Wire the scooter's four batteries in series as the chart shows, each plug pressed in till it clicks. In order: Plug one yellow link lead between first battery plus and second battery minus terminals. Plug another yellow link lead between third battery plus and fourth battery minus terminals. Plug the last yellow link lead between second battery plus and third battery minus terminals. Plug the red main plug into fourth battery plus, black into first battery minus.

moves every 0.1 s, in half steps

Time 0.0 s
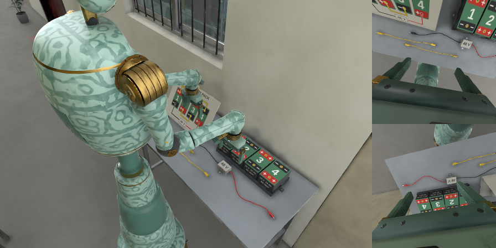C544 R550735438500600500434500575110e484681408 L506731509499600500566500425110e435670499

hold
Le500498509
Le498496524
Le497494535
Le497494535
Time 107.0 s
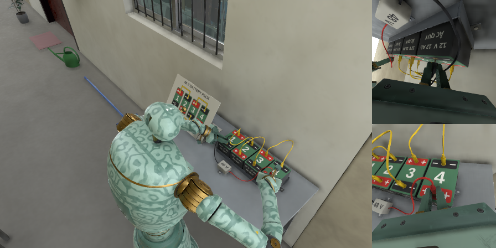C544 R608787446533563571591500458012e574742338 L557787505586550491510500599013e440766528

hold
hold
R500514500 L500514500
R500522500 L500522500
R500526500 L500524500
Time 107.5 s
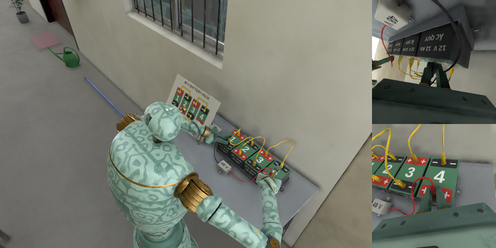C544 R608788446533562571591500458012e574742338 L557789505587548491510500599013e440766527

R500528500 L500526500501500503500
R500528500 L502528501
hold
R500514500 L502514501
R500506500 L502506501
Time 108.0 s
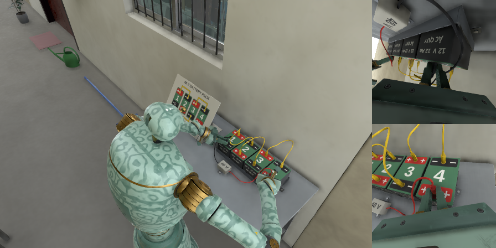C544 R608789446533561572591500458012e574743338 L557790505587548491510500599013e440767527

R500502500 L502502501
R500498500 L500498500
R500500500 L500500500
R500502500 L500502500
R500504500
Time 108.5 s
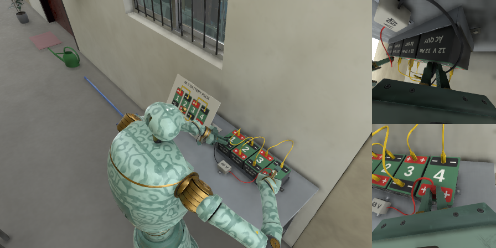C544 R608789446532563571591500458012e574742338 L557790505587549491510500599013e440766527

hold
hold
R500504500499500502520 L500502500499500502519
hold
hold
hold
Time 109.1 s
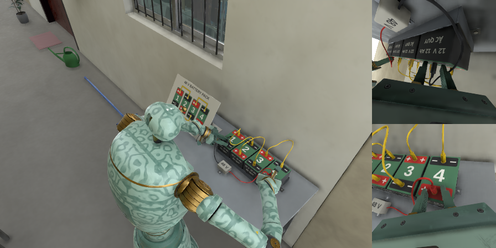C544 R608789446532563571591501458032e574742338 L557790505586550491510500599032e440766527

R497500496 L495500502
R493498487 L486498501
R486492470500500500504 L469492504500500500505
R482484449 L447484510
R477476431500500500507 L426476515500500500506e430480517
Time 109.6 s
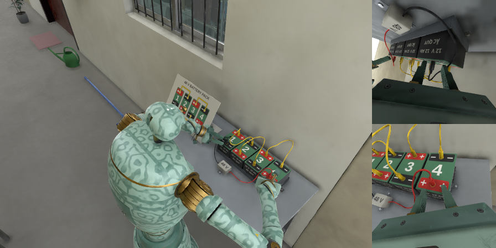C544 R605787438532563571591501458043e572738332 L549788507586550491510500599043e434764529

R478468423 L417470519
R482466423 L418466522
R487466430 L427466522
R493472444 L443472517
R497480462 L462480512
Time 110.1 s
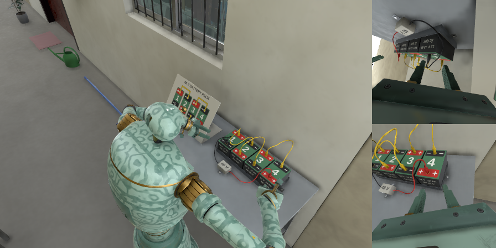C544 R602780422532563570591501458043e565717319 L531780512586550491510500599043e415753534

R500490479500500500503 L480488508500500500503
hold
hold
R498500499
hold
hold
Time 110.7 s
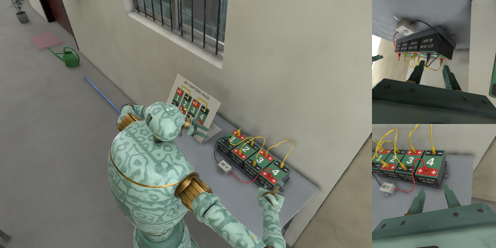C544 R602778419532563570591501458046e564714318 L529779513586550491510500599046e412751535

hold
hold
hold
L498500499
hold
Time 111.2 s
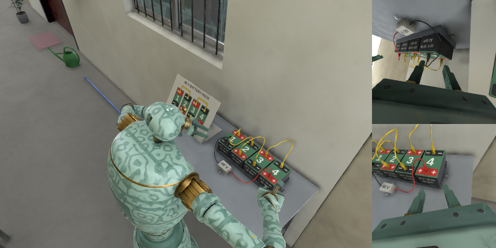C544 R602778419532563570591501458046e564714318 L529779513586550491510500599046e412751535

hold
hold
hold
hold
hold
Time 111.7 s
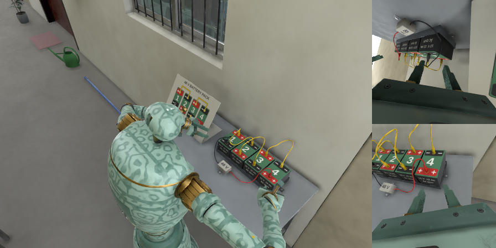C544 R602778419532563570591501458046e564714318 L529779513586550491510500599046e412751535

done
